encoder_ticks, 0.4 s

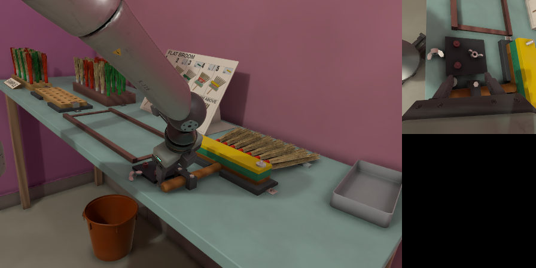R joints 33 56 50 104 -10 37 -123, 541 144 32, -7 55 -84, 75 58 32, 70. Torso joints 534. Camera 513 -521 373, 13 93 -34, 99 -11 8
2426,2682,2611,3227,1938,2468,645,70,534

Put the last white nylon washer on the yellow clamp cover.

2389,2592,2581,3253,1921,2478,709,38,534
